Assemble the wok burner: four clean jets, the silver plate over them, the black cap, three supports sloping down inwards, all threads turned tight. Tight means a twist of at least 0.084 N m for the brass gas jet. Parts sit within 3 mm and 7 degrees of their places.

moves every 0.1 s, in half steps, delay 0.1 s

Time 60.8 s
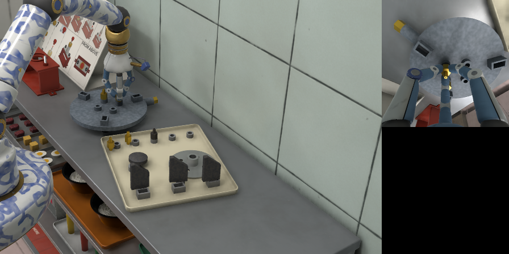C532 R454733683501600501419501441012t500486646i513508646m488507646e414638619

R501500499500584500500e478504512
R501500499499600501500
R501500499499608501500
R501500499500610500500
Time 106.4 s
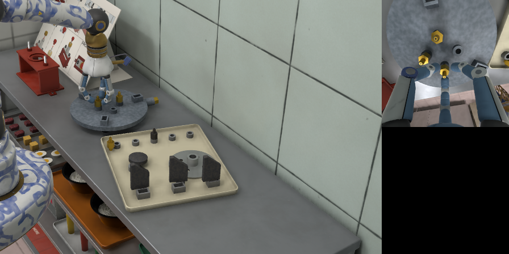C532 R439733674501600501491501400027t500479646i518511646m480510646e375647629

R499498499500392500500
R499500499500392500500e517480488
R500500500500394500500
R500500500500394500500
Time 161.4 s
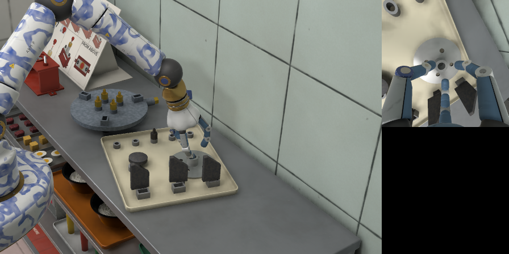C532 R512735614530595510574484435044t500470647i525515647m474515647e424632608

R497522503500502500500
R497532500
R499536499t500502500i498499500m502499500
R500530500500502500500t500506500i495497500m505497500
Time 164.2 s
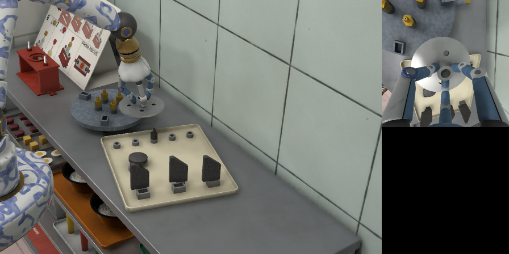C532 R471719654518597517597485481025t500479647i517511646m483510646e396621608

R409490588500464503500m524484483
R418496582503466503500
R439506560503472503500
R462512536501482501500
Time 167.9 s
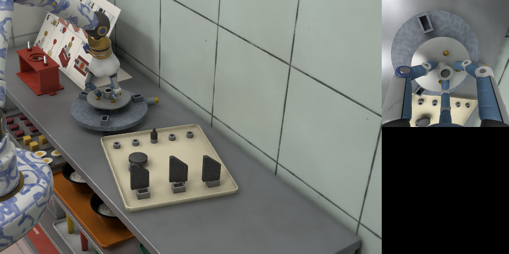C532 R447728678508597524598487516040t500470647i525514647m478513646e391626614

R499472499t500499500i501501500m494503501
R503466491t500494500i506503500m491505500
R510472479499502501500t500490500i509505500m491506500
R520486453494504503500i508505500m493504500e503488486
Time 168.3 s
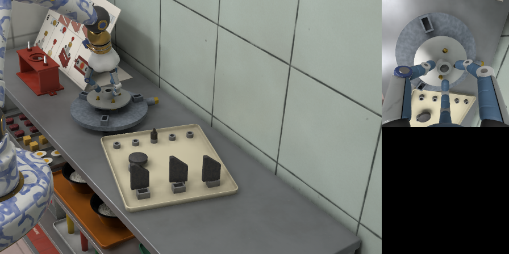C532 R447723676508597524598488516054t500465647i530517647m469518647e391624611

R531502425490506504500t500495500e511488486
R542514402487508507500e522488486
R549520389486508506500
R551524385486508506500
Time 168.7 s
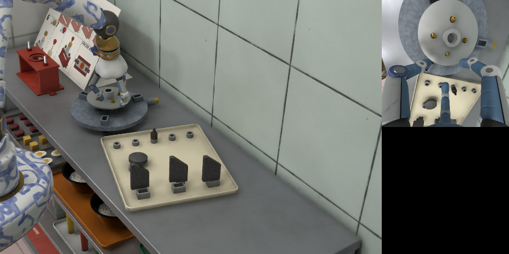C532 R454724659506598517599492512064t500460647i534520647m466520647e393621609

R548524385485508504500
R549526383485508504500
R549528383485508504500
R546528392485510504500e538514504
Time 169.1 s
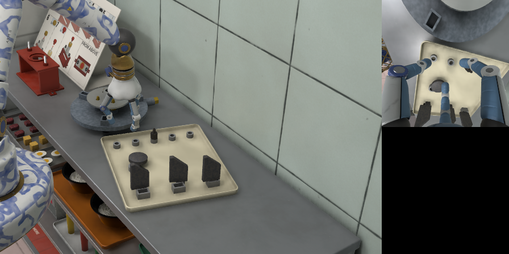C532 R466731631502600506600497506064t500460647i535520647m465520647e403620605

R541526403485510504500e536518509
R531522427487506504500e531518511
R522518452492504503500
R511512474
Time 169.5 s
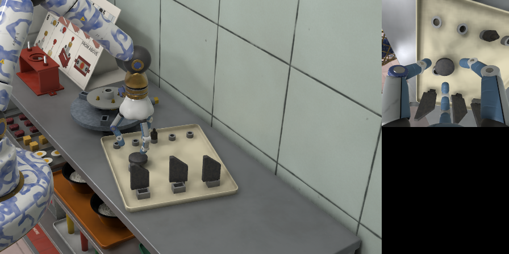C532 R473736615499600497600501501064t500460647i535520647m465520647e410623607

R504504490
hold
hold
R499510501500496500500
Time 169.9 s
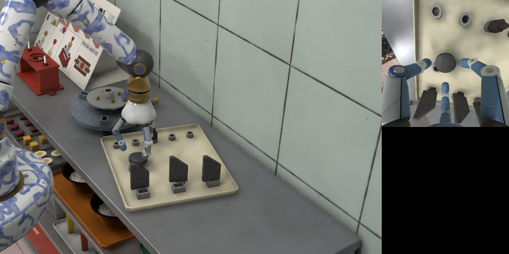C532 R474737613499600497600501501064t500460647i535520647m465520647e411624607

R499522499500492500500
R499530499
R500530500500496500500t500503500i498498500m502499500
R499524499t500505500i496497500m504498500
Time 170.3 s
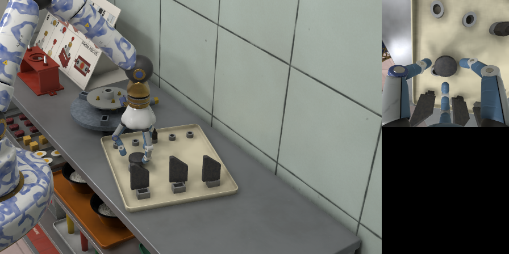C532 R474741613499600496600501504064t500460647i535520647m465520647e412625608

R500518500t500505500m504498500
Rt500505500i495498500m504498500
R500502500t500505500i495498500m504498500
Rt500505500i496498500m504498500
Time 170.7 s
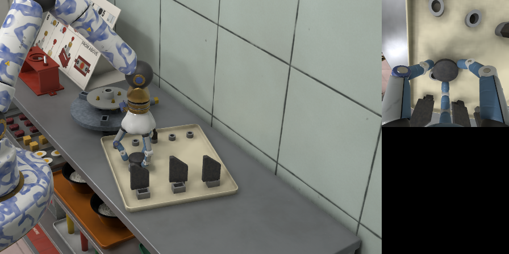C532 R474744614499600496600501505052t500467647i529517647m470517647e414627609

Rt500501500i496497500m504498500
Rt500504498i494496498m506497498
Rt500513496i484490494m516491494
Rt500521492i475486488m525485488
Rt500522491i473485486m526484487
R500496500
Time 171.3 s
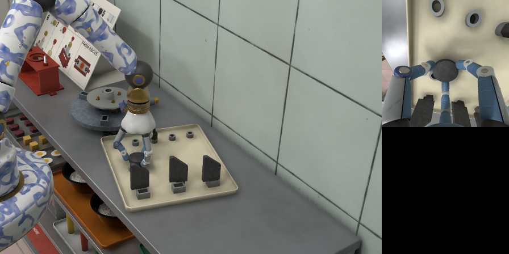C532 R474745613500600496600501505047t500470646i527516646m473516646e414627609

R500484500
R499470501
R492462517500496500500
R484456540500492500500
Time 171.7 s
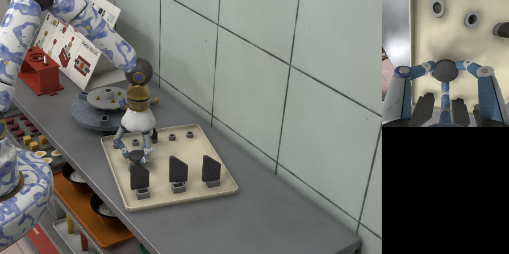C532 R473742614499600497600501505046t500470646i527516646m472516646e413626608

R471452570500486500500
R463450592503478500500
R458452604503476500500e453496511
R455452610503474500500
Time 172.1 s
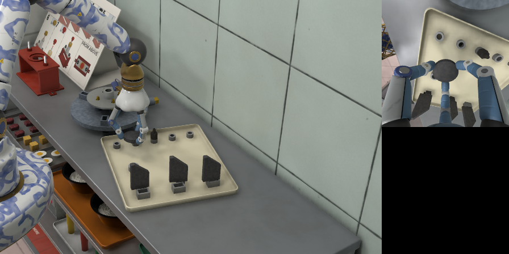C532 R468732627500600497599500515046t500470646i527516646m472516646e405622607

R452452612503474500500
R452454612503474500500
R455458612503474500500
R455464612503476500500
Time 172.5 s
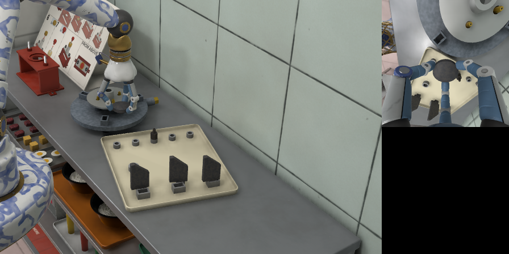C532 R457721653501600499593500536046t500470646i527516646m472516646e396624611

R456470605503476500500
R460480593503476500500e491532533
R471494567503482500500
R484506540503488500500
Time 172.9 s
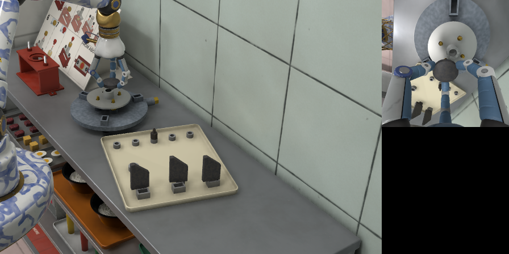C532 R448715675502600500586499551046t500470646i527516646m472516646e394630618

R495508517
hold
hold
hold
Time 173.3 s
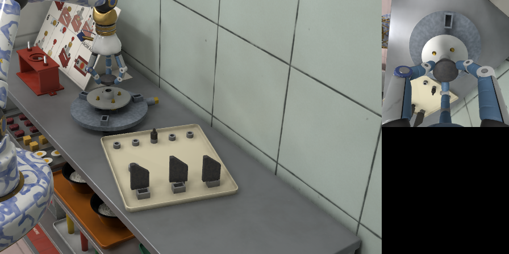C532 R446717678502600500584498554046t500470646i527516646m472516646e394632619

hold
R500504497
R500510497
R500514497500500497500
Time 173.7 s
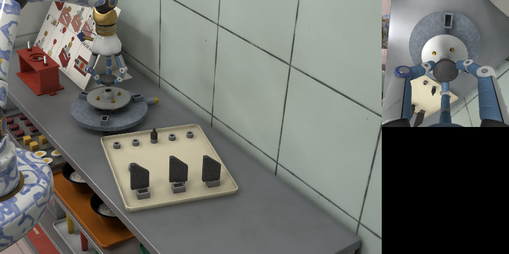C532 R446718678502600501584498554046t500470646i527516646m472516646e394632619

R500516497
R499514499
R499514499
R499514499
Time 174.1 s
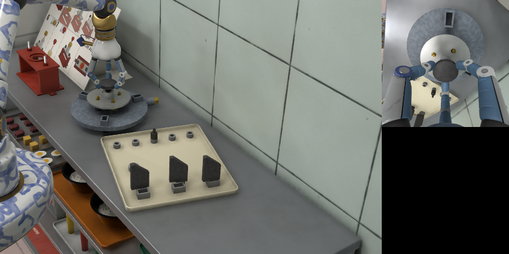C532 R446721678503600501584497554046t500470646i527516646m472516646e394632619

R500512500
R501510499
R501510499
hold
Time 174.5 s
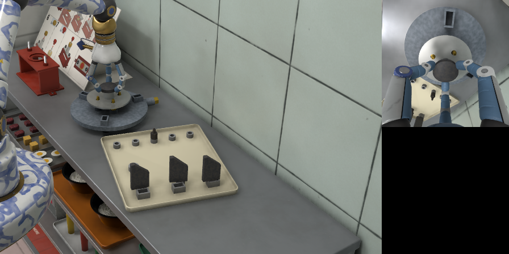C532 R446724678503600501584497554046t500470646i527516646m472516646e394633620

hold
Ri475484487m527485486
hold
R499500499t500516494i480488491m521488491
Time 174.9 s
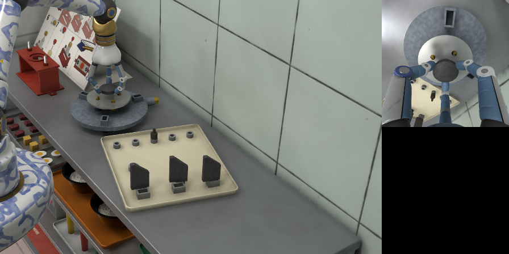C532 R446725678503600501584497554046t500470646i527516646m472516646e394633620

Rt500505499i493496498m507495498
R500498500t500499500i500501500m499500500
Rt500499500i501501500m499500500
Rt500498500i501501500m499501500
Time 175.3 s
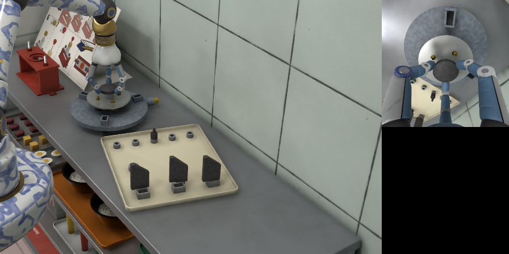C532 R446724678503600501584497554050t500468646i528517646m471517647e394633620

Rt500498500i501501500m499501500
Rt500494500i505503500m495502500
Rt500493500i506503500m494503500
Rt500494500
hold
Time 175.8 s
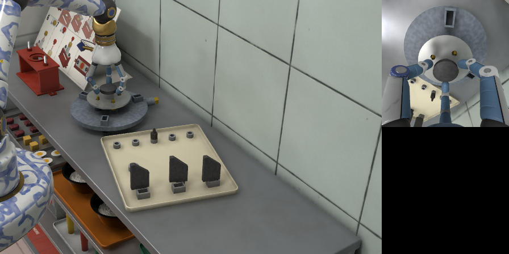C532 R446724678503600501584497554062t500461646i533520647m466520647e394633620

hold
R500488500i501500500
R499472499t500501500i499499500m501499500
R503462486500504500500t500506500i494496500m506497500
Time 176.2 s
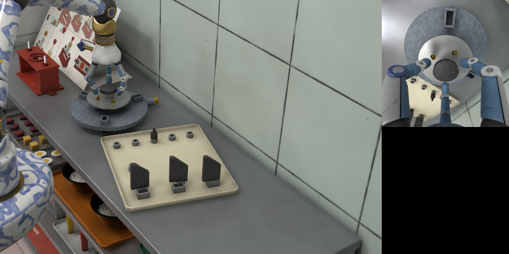C532 R446723678503600501584497554066t500459646i535520647m464520647e394632619

R509460467500512503500t500512500i490494500m511494500
R522470437499528504500t500512500i490494500m511494500
R533480406499544504500t500501500i498499500m502499500
R538490386497556506500t500507498i490494497m510494497e501464462
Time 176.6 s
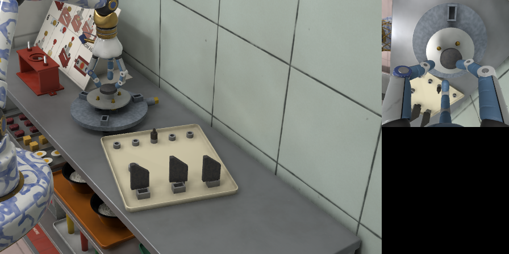C532 R449716668501600500591499542043t500471646i526515647m474515647e394625612

R541494378494564506500t500503500i497498500m503498500
R542500376494566506500t500506498i492496497m508495497
R543502375493566504500t500498501i502501501m498501501
R545502373492568506500t500501500i498499500m502499500
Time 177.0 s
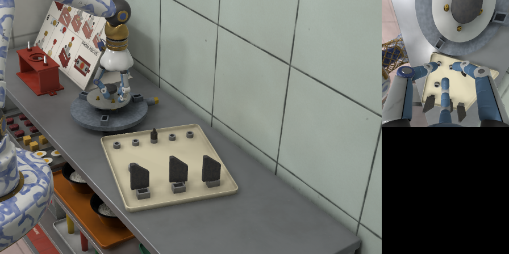C532 R458715642497600499600503497032t500475645i520512645m480511645e396619605

R543504378492568506500t500508498i490494496m510494496e521496490
R543508378490568504500t500501501i501501501m499501501
R542508376489566503500
R542510376487566504500
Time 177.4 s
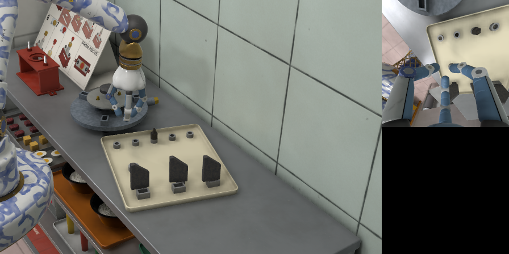C532 R467717616491600497586506449026t500477646i517510645m483510645e402618603

R542512376487566504500
R541512383489564503500
R535512395487558502500e551526511
R527512420490544502500e544526512
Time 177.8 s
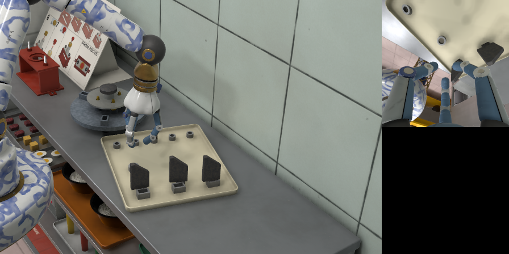C532 R475719590486599495553503415035t500475647i522513646m478513647e413622603

R519510446492528500500
R509506470496514499500
hold
hold
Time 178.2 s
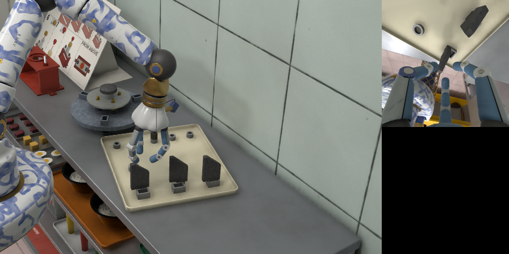C532 R479721580485599494536499407035t500475647i522513646m478513647e417625604

hold
R497514500
R496528499
R494538497499498501500
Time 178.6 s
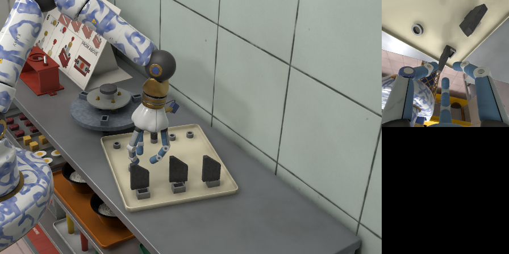C532 R478723580485599493536499407035t500475647i522513646m478513647e418626605

R493542499
R494540497
R493536496t500503500i498499500m502498500
R494526497t500505500i496497500m504497500
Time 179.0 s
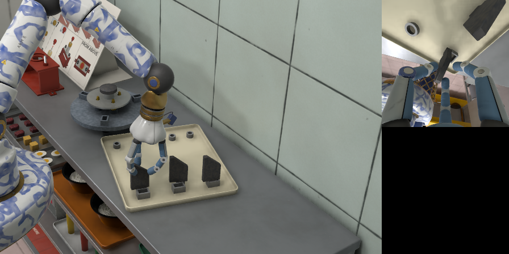C532 R477732580484598492537499407035t500475647i522513646m478513647e421629607

R496518499t500505500
Rt500505500i496497500m505498500
Rt500505500i496498500m505498500
R500500500t500505500i496498500m505498500
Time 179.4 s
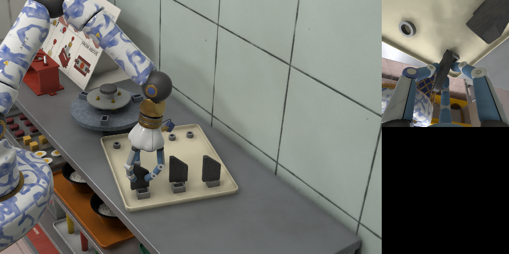C532 R477735579484598493537499407024t500481647i518510647m483510647e422629607

Rt500506500i496498500m504497500
Rt500500499i495497500m505497500
Rt500502499i499499499m501498499
Rt500511495i490493494m510494494
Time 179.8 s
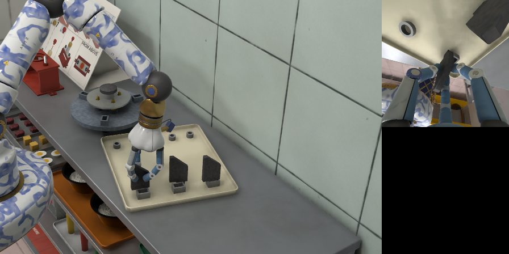C532 R477735579484598493537499407017t500483647i514509647m487508647e422629607

Rt500519490i482488487m518489487
Rt500524487i477485483m524485482
Ri483485486m518485486
Rt500523487i486485489m514485489
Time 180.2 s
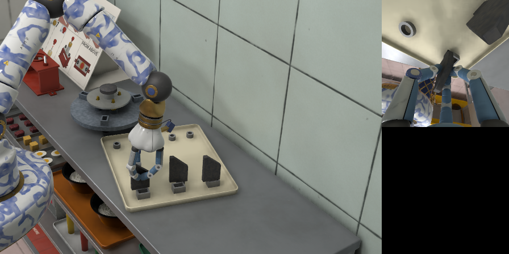C532 R477735579484598493537499407007t500485646i506507643m494507643e422630607

Rt500522488i487485489m513485489
hold
hold
R500484500t500523487i488484489m512484489
R499468501
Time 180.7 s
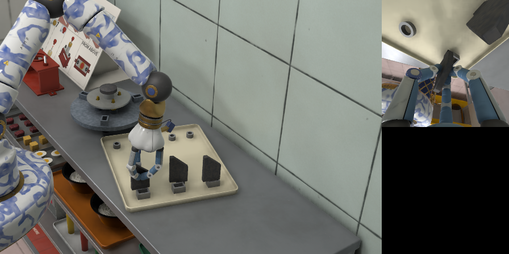C532 R477735579484598493537499407007t500485647i507507643m494507643e422629607

R500458511501494499500
R498460528504484499500
R495462557507466498500t500524486i489483489m511483489e465480496
R494464584510446498500
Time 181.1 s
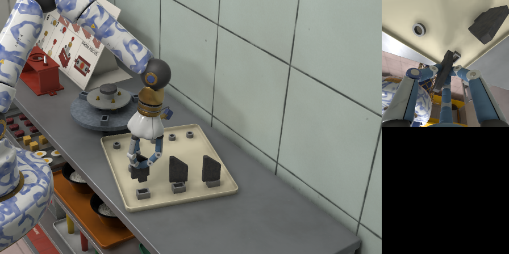C532 R476726586486599494549501413007t500484647i507507643m494507643e415624605

R495466603514424497500i490483490m510483490
R493468613517408497500
R492470615515402496500
R490470616514400494500i491483490m508482490
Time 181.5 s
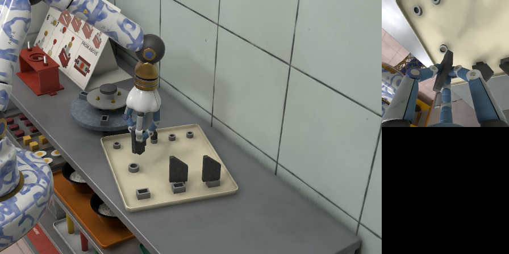C532 R475720606491600496586506450007t500484647i507506644m494507644e409620603

R491470619513398493500e482494499
R492474618511398491500
R491476619508398491500
R492476618507398490500t500525485i492482491m507482491
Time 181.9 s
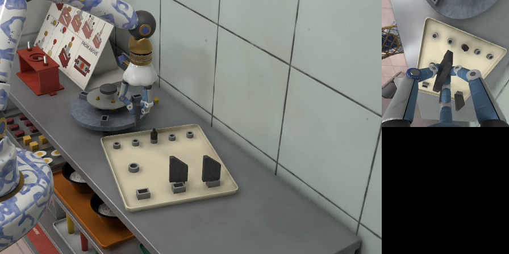C532 R473715631499600499597501523007t500484647i507506644m494506644e405619602

R492480618507398490500
R492482618504400490500
R492486620501398487500i493482491m506482491e506530534
R492490620500398486500
